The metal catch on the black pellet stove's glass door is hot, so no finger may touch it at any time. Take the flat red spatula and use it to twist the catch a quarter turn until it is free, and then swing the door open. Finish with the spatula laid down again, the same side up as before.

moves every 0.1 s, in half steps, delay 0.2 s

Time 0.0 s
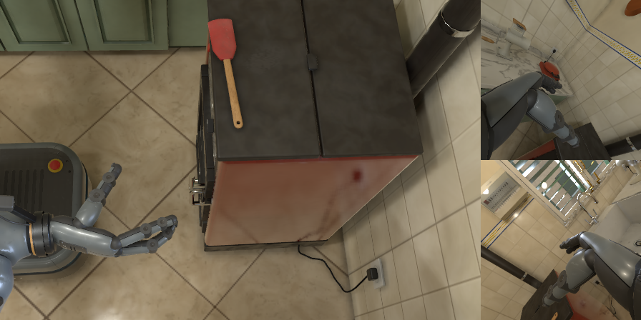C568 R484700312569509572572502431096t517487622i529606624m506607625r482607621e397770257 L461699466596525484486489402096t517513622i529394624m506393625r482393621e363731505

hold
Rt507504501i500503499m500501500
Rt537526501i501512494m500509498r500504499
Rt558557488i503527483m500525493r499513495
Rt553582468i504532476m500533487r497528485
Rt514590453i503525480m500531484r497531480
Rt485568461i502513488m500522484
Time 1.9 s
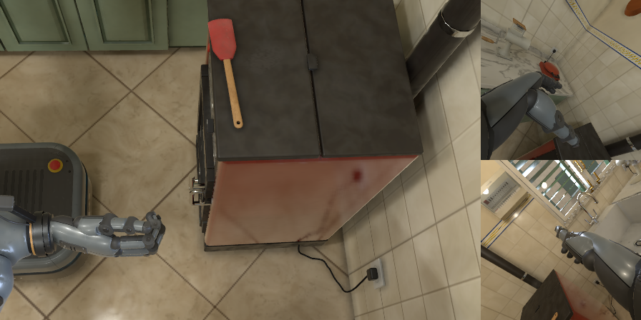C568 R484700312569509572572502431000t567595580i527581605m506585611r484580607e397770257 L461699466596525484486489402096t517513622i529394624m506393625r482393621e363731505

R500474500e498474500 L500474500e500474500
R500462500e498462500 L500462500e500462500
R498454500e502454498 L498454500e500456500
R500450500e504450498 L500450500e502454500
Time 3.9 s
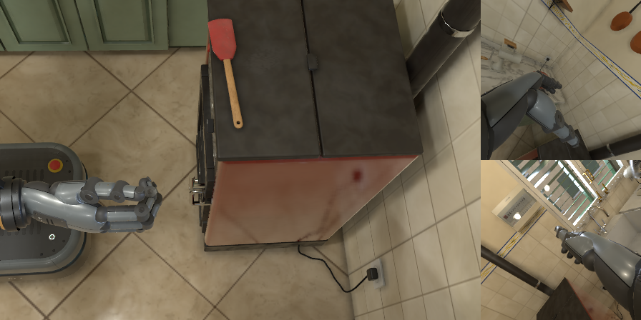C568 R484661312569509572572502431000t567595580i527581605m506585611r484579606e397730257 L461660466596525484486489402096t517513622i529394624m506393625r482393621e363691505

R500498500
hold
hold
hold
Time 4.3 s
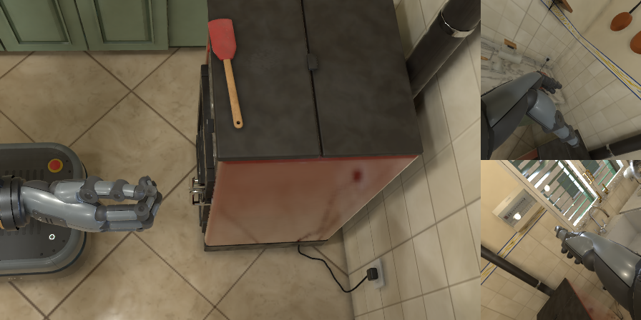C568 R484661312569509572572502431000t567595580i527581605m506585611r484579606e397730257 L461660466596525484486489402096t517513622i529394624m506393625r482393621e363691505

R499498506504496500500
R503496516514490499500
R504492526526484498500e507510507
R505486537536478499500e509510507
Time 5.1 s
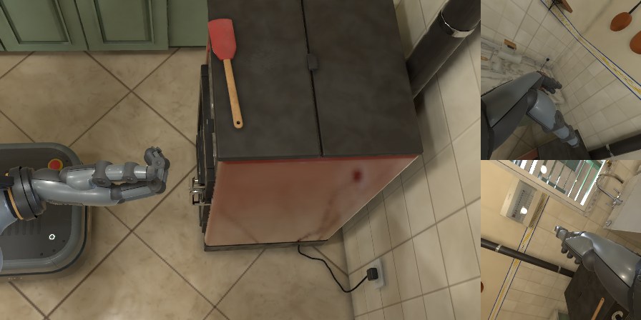C568 R484654325546472584588528461000t567595580i527581605m506585611r484579606e401734261 L461660466596525484486489402096t517513622i529394624m506393625r482393621e363691505

R499456540593448514500e530530529
R504454528603442521500e533532535
R511456515610438528500e537532539
R524466502615434534500e538532544
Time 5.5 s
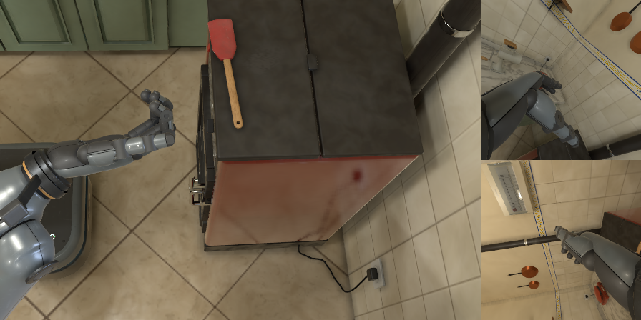C568 R483645332524428565588544516000t567595580i527581605m506585611r484579606e408740267 L461660466596525484486489402096t517513622i529394624m506393625r482393621e363691505

R541480494621430541500e538530547
R561498491624428549500e540528552
R579522497624428555500e541526556
R593548512623428559500e541522560
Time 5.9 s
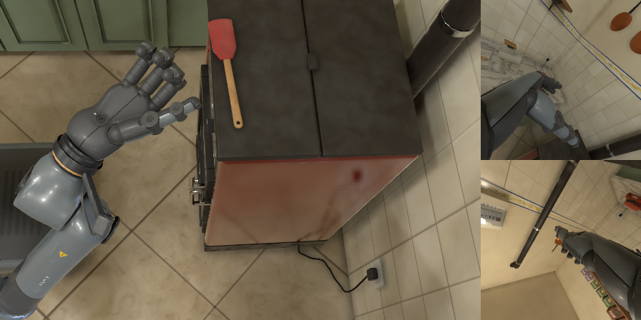C568 R492639329535406499549518585000t567595580i527581605m506585611r484579606e416746277 L461660466596525484486489402096t517513622i529394624m506393625r482393621e363691505

R604578531619432565500e539518560
R601602557616436568500e537514559
R595624583610444574500e533510559
R579638603600452575500e531506557
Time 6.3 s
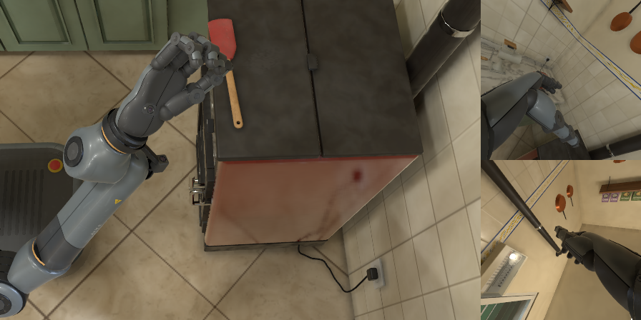C568 R518660336587466463510440579000t567595580i527581605m506585611r484579606e425750290 L461660466596525484486489402096t517513622i529394624m506393625r482393621e363691505

R560648620590462574500e529504555
R537652624576474575500e526500550
R515650622562484574500e522496548
R496644612550492569500e520496544
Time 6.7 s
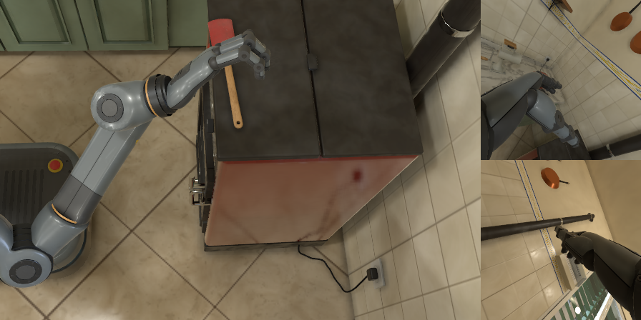C568 R529694362592535486538415535000t567595580i527581605m506585611r484579606e431752302 L461660466596525484486489402096t517513622i529394624m506393625r482393621e363691505

R481636601539498564500e519496540
R470624586529504557500e515496535
R464606571520506548500e511494531
R463588557514508541500e510494527
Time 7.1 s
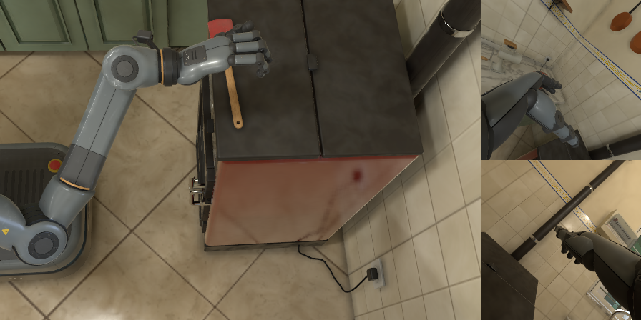C568 R525721381571571500570430515000t567595580i527581605m506585611r484579606e434751311 L461660466596525484486489402096t517513622i529394624m506393625r482393621e363691505

R464572543509508535500e510494523
R469556531506506527500e507496517
R478538522502504518500e505498512
R487520513501502510500e503498508
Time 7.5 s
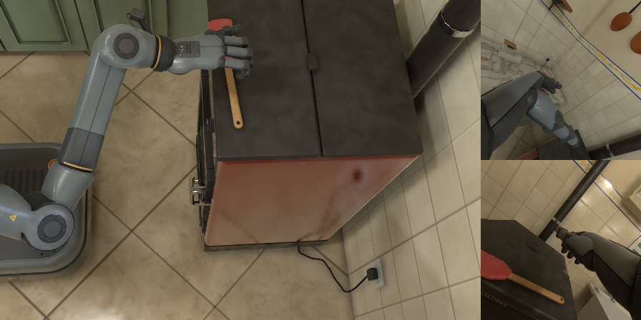C568 R517738391550586502586449505000t567595580i527581605m506585611r484579606e436750316 L461660466596525484486489402096t517513622i529394624m506393625r482393621e363691505

hold
R498500500
hold
R500500498
hold
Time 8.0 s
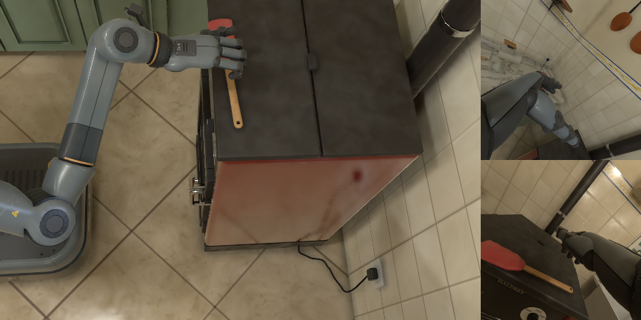C568 R515741393547588502588453504000t567595580i527581605m506585611r484579606e436750317 L461660466596525484486489402096t517513622i529394624m506393625r482393621e363691505

hold
R520520502
R540542503500502500500
R546558504
R538564503
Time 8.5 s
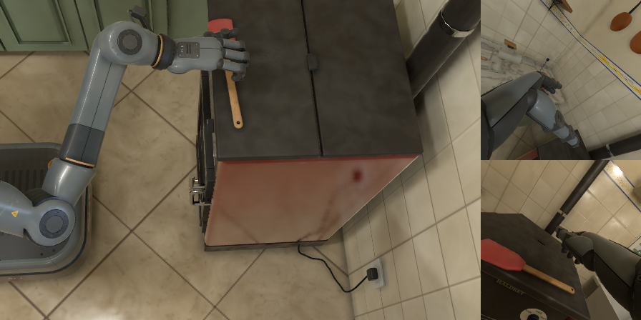C568 R521747393546589502588453503000t567595580i527581605m506585611r484579606e436750317 L461660466596525484486489402096t517513622i529394624m506393625r482393621e363691505

R524558502
R510544501
R502524500
R500508500
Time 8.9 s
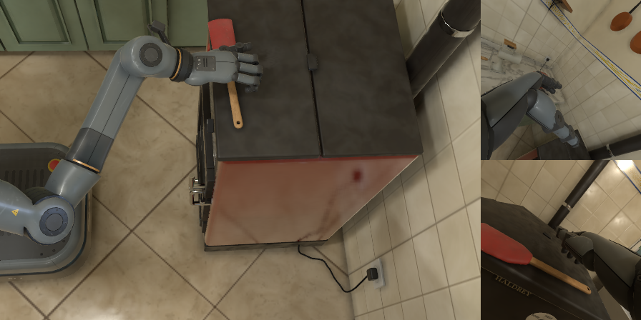C568 R525757393546589502588454504000t567595580i527581605m506585611r484579606e435752318 L461660466596525484486489402096t517513622i529394624m506393625r482393621e363691505

hold
hold
hold
R498502496
R499506494500498500500e501498488
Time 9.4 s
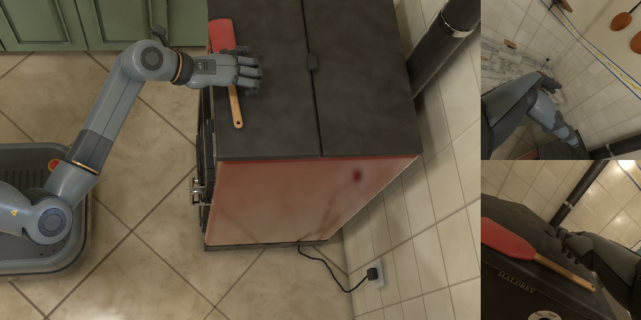C568 R525758393547588502588453504000t567595580i527581605m506585611r484579606e434752318 L461660466596525484486489402096t517513622i529394624m506393625r482393621e363691505

R499510492
R499510492500498500500
R499508492
R500508496
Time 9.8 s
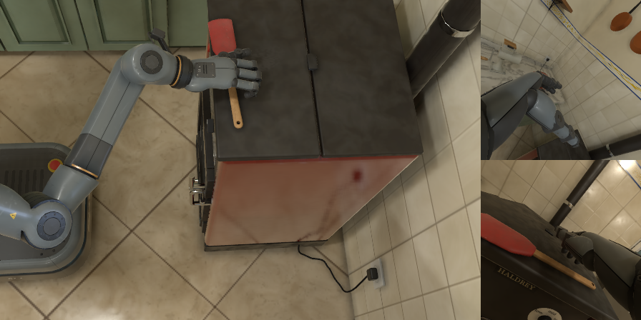C568 R525760392547588503588453505000t567595580i527581605m506585611r484579606e434752315 L461660466596525484486489402096t517513622i529394624m506393625r482393621e363691505

R500510498
R500512500
R500512500
R500512500
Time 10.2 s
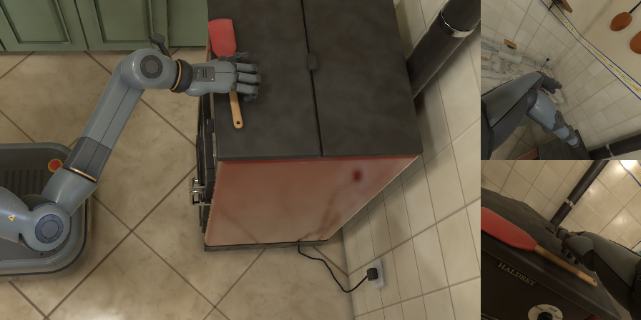C568 R525762391547588503588453505000t567595580i527581605m506585611r484579606e433753315 L461660466596525484486489402096t517513622i529394624m506393625r482393621e363691505

R500510500
R500510500
R498512500
R500500500
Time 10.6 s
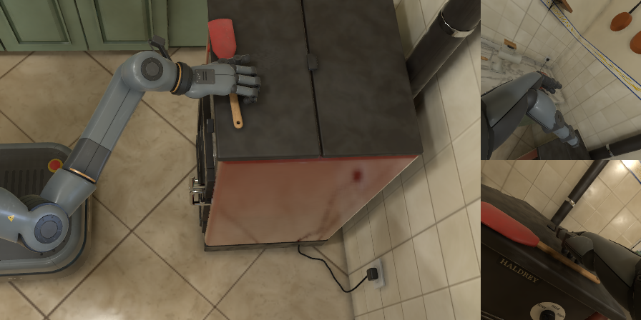C568 R525764391547588503588453505000t567595580i527581605m506586610r484579606e433753315 L461660466596525484486489402096t517513622i529394624m506393625r482393621e363691505

hold
hold
R500500500
hold
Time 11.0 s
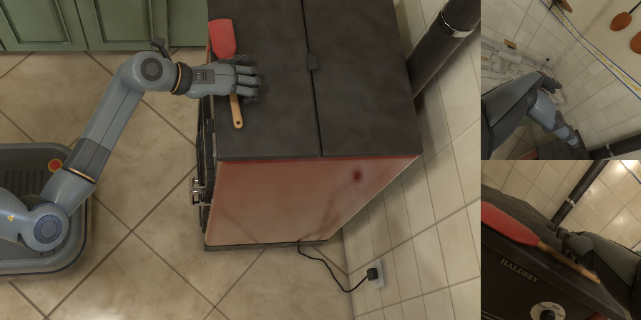C568 R525764391547588503588453505000t567595580i527581605m506585611r484579606e433753315 L461660466596525484486489402096t517513622i529394624m506393625r482393621e363691505

hold
R484500497
R467498491
R453498484500510500500
R450498480500524500500
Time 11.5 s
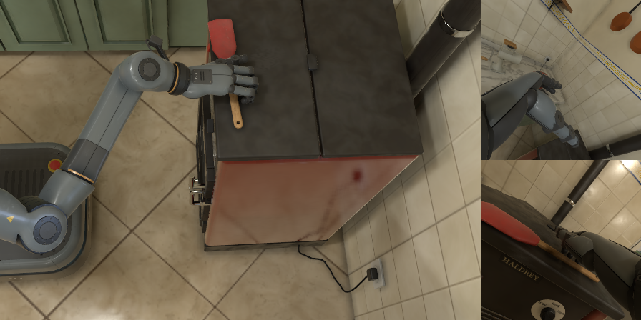C568 R522764391547588503588453505000t567595580i527581605m506585611r484579606e431755313 L462660466596525484486489402096t517513622i529394624m506393625r482393621e363691505

R447500483500530502500
R445502491498532502500
R444500501498532502500e489512537
R445500509498532500500e492508543
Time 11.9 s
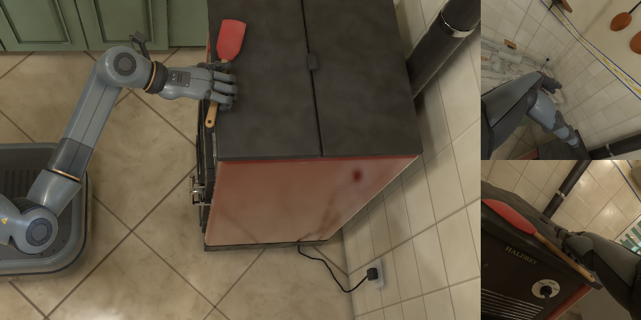C568 R510764387546589494588453488000t567595580i527581605m506585611r484579606e426759316 L461660466596525484486489402096t517513622i529394624m506393625r482393621e363691505

R450500518500530500500e493506552
R456500524500528502500
R463498529498526502500
R469498527498522500500
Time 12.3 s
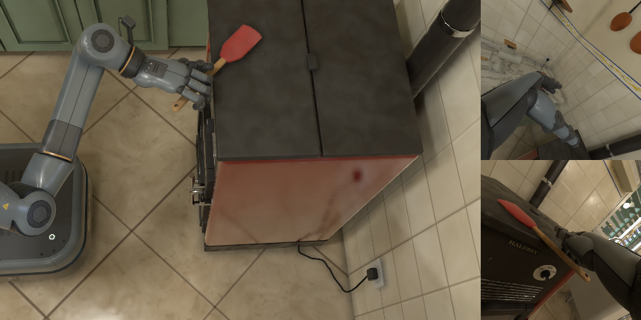C568 R498764391543589483582454467000t567595580i527581605m506585611r484579606e424761326 L461660466596525484486489402096t517513622i529394624m506393625r482393621e363691505

R476500524500516500500
R482500519500514502500
R491500511
hold
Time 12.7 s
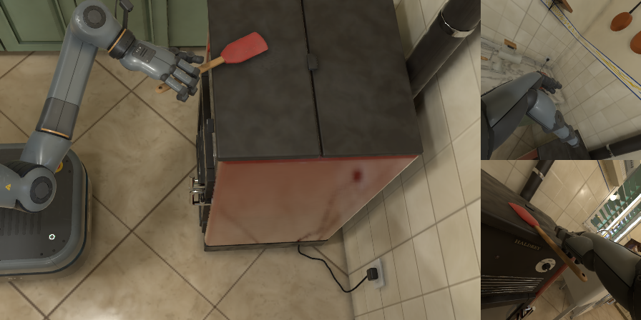C568 R494764395541588478578453458000t567595580i527581605m506585611r484579606e423760336 L461660466596525484486489402096t517513622i529394624m506393625r482393621e363691505

R500500500
hold
hold
R504508498508506495500
R508518499517514491500e500500498
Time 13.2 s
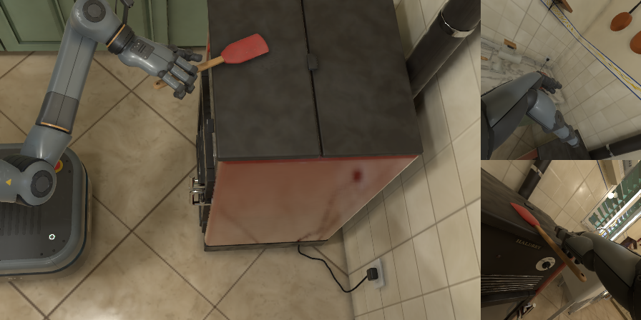C568 R493764395540589477577454457000t567595580i527581605m506585611r484579606e423760337 L461660466596525484486489402096t517513622i529394624m506393625r482393621e363691505

R512522497523518490500
R514522497523518488500e500500500
R512522497523518488500e498500500
R512520497523518490500i499492497m500491496r501492496e502498500
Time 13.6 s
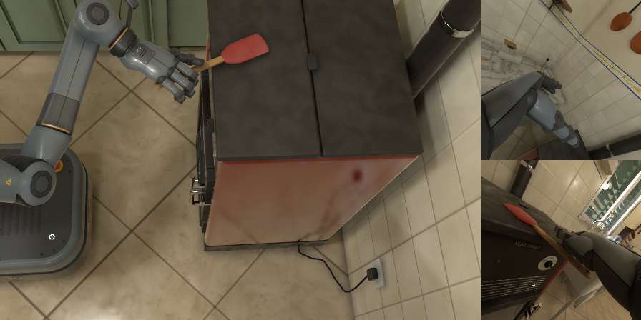C568 R495768395544588484570455444000t567595580i527581605m506585611r484579606e422760337 L461660466596525484486489402096t517513622i529394624m506393625r482393621e363691505

R510520499521516492500i499487493m500486493r501486492e500500502
R508516499517514491500i499487493m500486492r501487492e504498500
R504508498i499489492m500487491r501488491
Ri499490491m500489490r501490490
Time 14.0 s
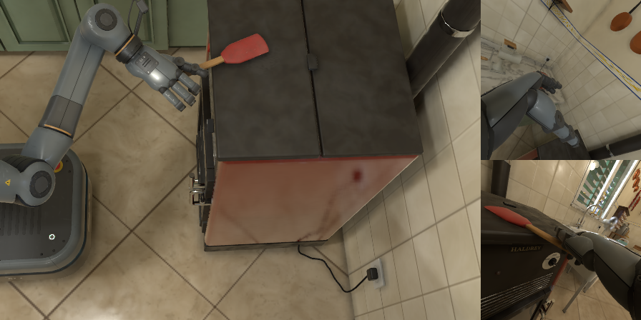C568 R498772395550586493557461428000t567595580i526570599m506572604r485567599e423760337 L461660466596525484486489402096t517513622i529394624m506393625r482393621e363691505

Ri499491491m500490490r501491490
R500500500i500493490m500492489r500492490
Ri500494490m500493489r500494489
Ri500494490m500493489r500494489
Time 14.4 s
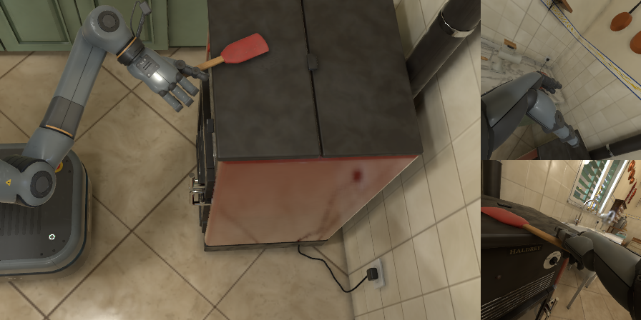C568 R498772395551586494556461427000t567595580i526559589m506561594r486557589e423760337 L461660466596525484486489402096t517513622i529394624m506393625r482393621e363691505

Ri500494490m500493488r500494489
Ri500494489m500493488r500494488
Ri500496493m500496492r500496493
Ri500500501m500500501r500500501
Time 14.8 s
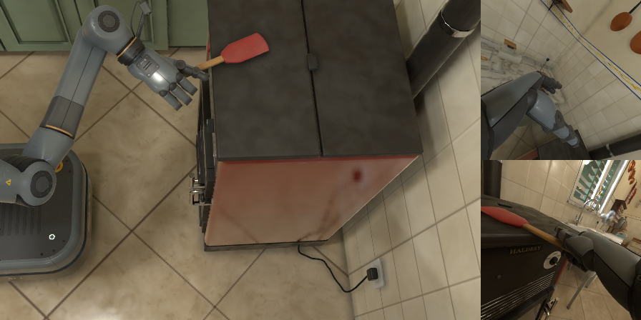C568 R499773395551586494557461427000t567595580i525551575m506551577r486548573e423760337 L461660466596525484486489402096t517513622i529394624m506393625r482393621e363691505

Rt499501500i500501500m500501500r500501500
Rt498501500i500500499m500500499r500500499
Ri500500499m500500498r500500499
R500498500t499500500i500500498m500500498r500500499
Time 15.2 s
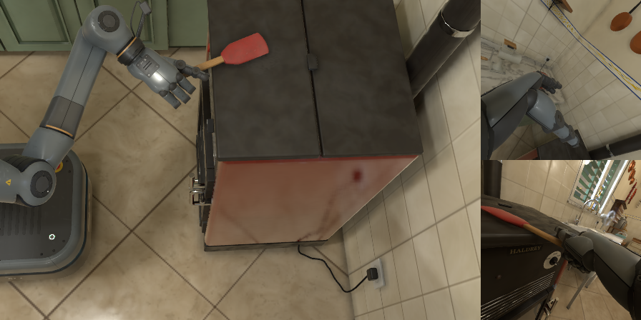C568 R499773395551586494557461427000t566596580i525551573m506550575r486548571e423760337 L461660466596525484486489402096t517513622i529394624m506393625r482393621e363691505

R498492500t499500499i500500498m500500498r500500499
R496486500t498501499m500500497r500500498
R494480499t496502499i500500497m500500497r500500498
R494474497t495502499m500500497r500500498
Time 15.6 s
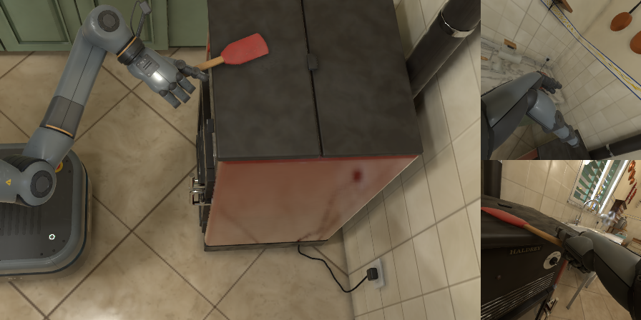C568 R498772395550586494557461427000t564596579i525550571m506550573r486548569e423760337 L461660466596525484486489402096t517513622i529394624m506393625r482393621e363691505

R494470497t495502499m500500497r500500498
R492468499i500500497m500500497r500500498
R490462499t498501500r500500498
R492462499m500500497r500500498
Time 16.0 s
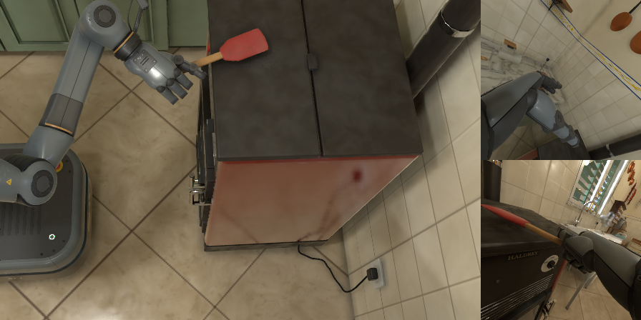C568 R497766395550586494557462427000t559598578i525550570m506550569r486548567e424759338 L461660466596525484486489402096t517513622i529394624m506393625r482393621e363691505

R494476499t502499501i500500497r500500498
Rt505498501m500500497r500500498
Rt507497501r500500498
Rt507497501m500500497r500500498
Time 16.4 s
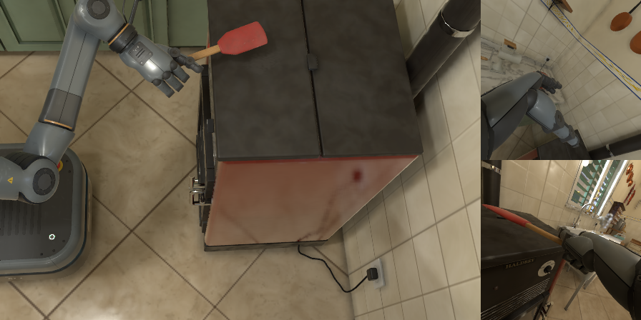C568 R495760395550586494557461427000t560598578i525549568m506550566r486548564e424758338 L461660466596525484486489402096t517513622i529394624m506393625r482393621e363691505

R496500500i500500497r500500498
R473502492499494494500m500500497r500500498e494510473
R449506482497486488500r500500498
R435514468493480483500m500500497
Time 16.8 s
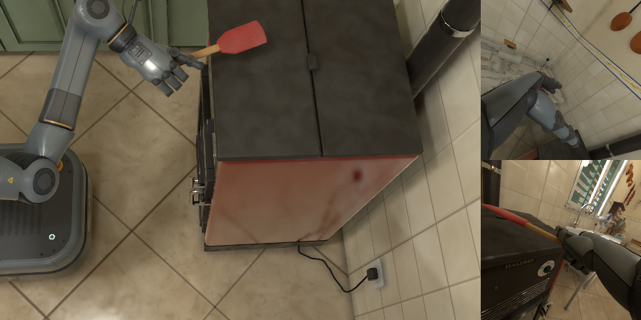C568 R495760395551586494557461427000t567595579i525549567m506549564r486548562e424759336 L461660466596525484486489402096t517513622i529394624m506393625r482393621e363691505

R432524456490476481500i500500497r500500498
R437538442488472481500e441530392
R446550431485472483500m500501497r500500498e416528384
R459558422483474484500e424508377
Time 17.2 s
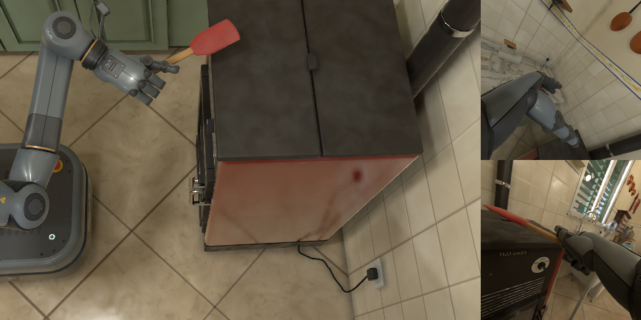C568 R480765386563578499563448442000t567595579i525548567m506548562r486547561e415765317 L461660466596525484486489402096t517513622i529394624m506393625r482393621e363691505

R471564419483476486500i500500497m500501497r500500498e451480373
R485568416485478489500m500501497e470460379
R497570417485480493500r500500498e477450394
R505570418484482495500m500501497e482446410
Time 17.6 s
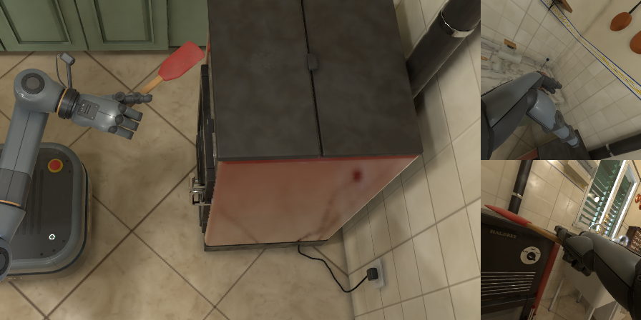C568 R473777371570572502566437460000t567595579i525548566m506547561r486546559e403763290 L461660466596525484486489402096t517513622i529394624m506393625r482393621e363691505

R509570418486484497500r500500498e489446425
R515570421486486499500m500501497e493450439
R521570422486486501500r500501498e498452452
R525570422486486503500r500501498e501456460
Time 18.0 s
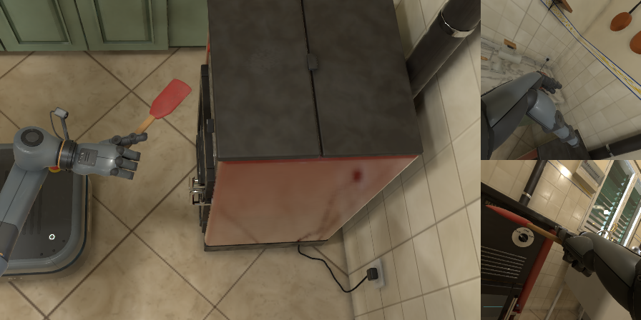C568 R475792353572570503568431476000t567595579i525548566m506547560r486545558e400751273 L461660466596525484486489402096t517513622i529394624m506393625r482393621e363691505

R527570422486486503500m500501497e505462468
R529568426486486505500r500501498e508468477
R530564430485486507500e511472485
R534558435487488509500r500501498e513478489
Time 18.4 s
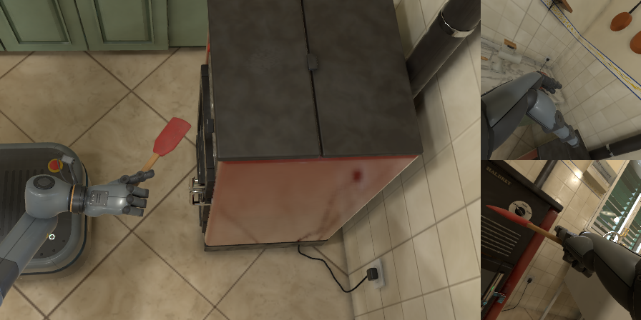C568 R480807336570571503571430492000t567595579i525548566m506547559r486545557e401743266 L461660466596525484486489402096t517513622i529394624m506393625r482393621e363691505

R533556439487490511500e515484493
R531550444487490511500r500501498e516486497
R530546450489490511500
R530540458491490511500r500501498
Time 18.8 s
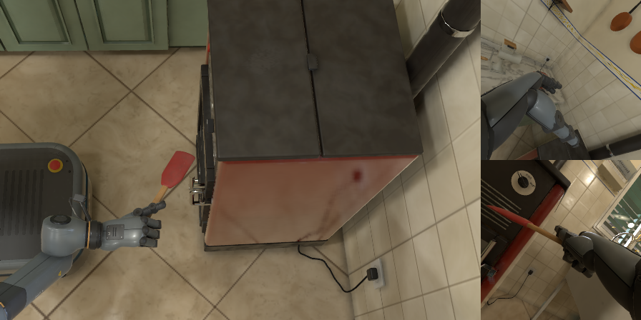C568 R487820322565576501576435505000t567595579i525548566m506547559r486545556e405739265 L461660466596525484486489402096t517513622i529394624m506393625r482393621e363691505

R527538462491490513500
R527532466491490515500r500501498
R525528470491492515500r500501498
R526522474
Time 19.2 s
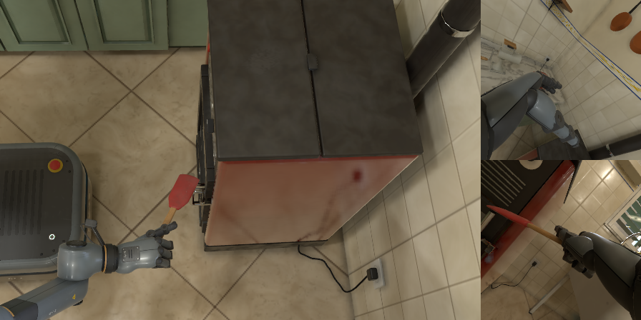C568 R494830311557582499581444517000t567595579i525548566m506547559r486544555e408738266 L461660466596525484486489402096t517513622i529394624m506393625r482393621e363691505

R526516482498498504500r500501498
R517508491r500501498
hold
Rr500501498
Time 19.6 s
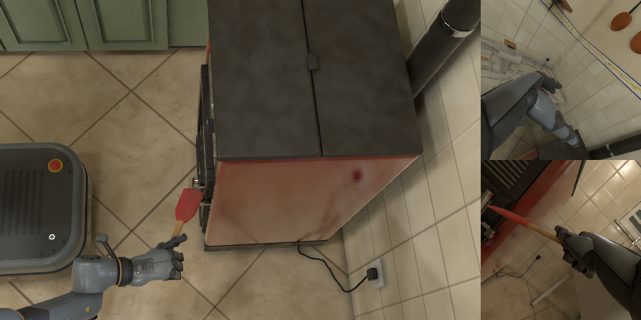C568 R499834307553585498583448520000t567595579i525548566m506547559r486544554e411738267 L461660466596525484486489402096t517513622i529394624m506393625r482393621e363691505

Ri500500498
hold
R495498508498498502500r500501498
R492498517498496504500
R494498526498496504500i500500499m500501500r500500501
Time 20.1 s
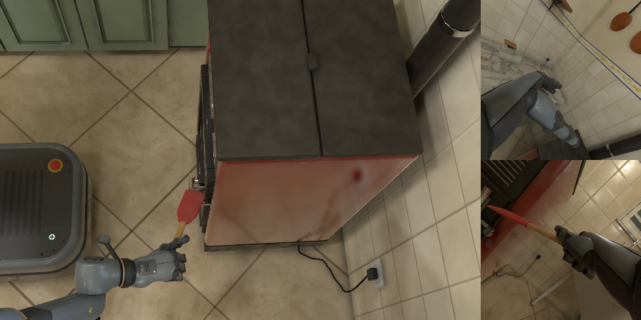C568 R499833307553585498583448521000t567595579i525547566m506547559r486543553e411738267 L461660466596525484486489402096t517513622i529394624m506393625r482393621e363691505

R495496532r500500501
R497486534494500499500
R497476532488500499500i500500499
R497468534482500498500m500501500r500500501e506494499
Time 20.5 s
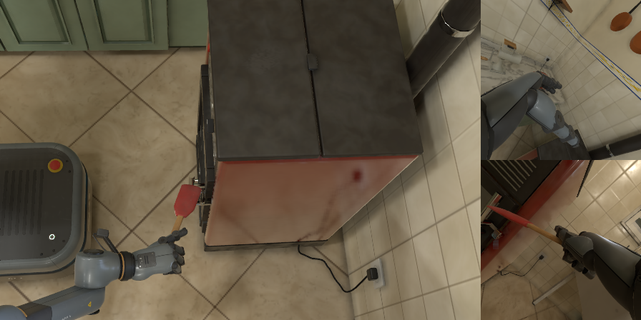C568 R497833313551586497584451524000t567595579i525547566m506547560r486543553e411739267 L461660466596525484486489402096t517513622i529394624m506393625r482393621e363691505

R497468540480500498500
R500468546478500498500m500501500r500501501
R500468550476500498500
R497470552474500498500i500501496m500501496r500501497
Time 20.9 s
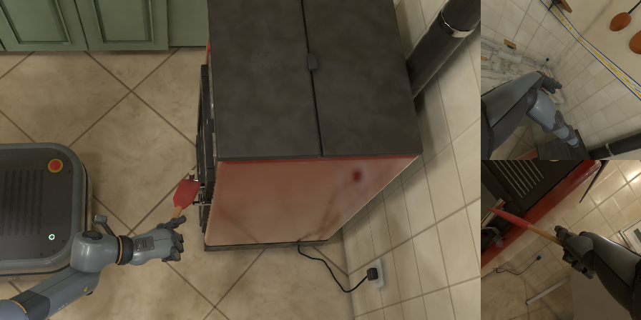C568 R497825319553584484583453531000t567595579i525547567m506547561r486543554e412737267 L461660466596525484486489402096t517513622i529394624m506393625r482393621e363691505

R495472552474500500500r500501496
R495474556474500500500
R497478556474502498500i500501497
R495480556472502498500r500501498e527524536
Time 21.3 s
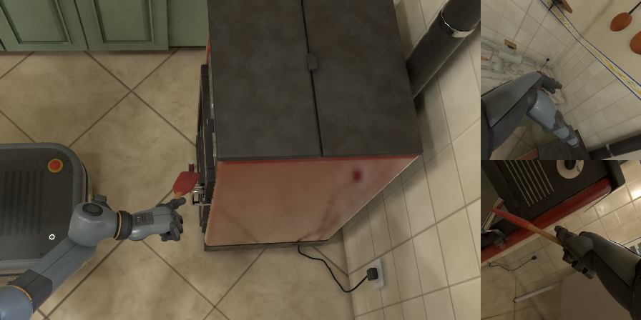C568 R496819328554580472582458538000t567595579i525546565m506546559r486543552e414739270 L461660466596525484486489402096t517513622i529394624m506393625r482393621e363691505

R495484556472502498500i500501497
R497486556472500498500
R495492554474500498500m500501497r500501498
R497494554474502498500
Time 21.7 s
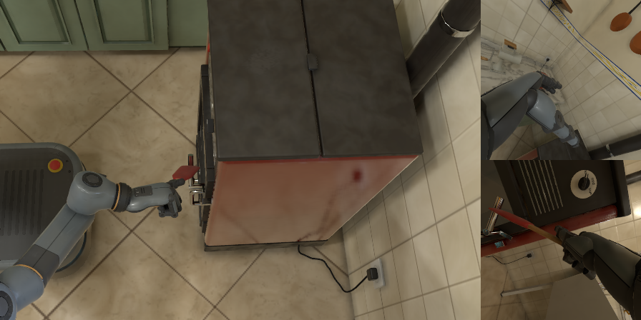C568 R495814339555570455582466547000t567595579i525546565m506546559r486542551e419744277 L461660466596525484486489402096t517513622i529394624m506393625r482393621e363691505

R497498552474502498500i500501497
R498502548476500498500
R498504544478500498500e520520552
R497504540478502498500e520518550
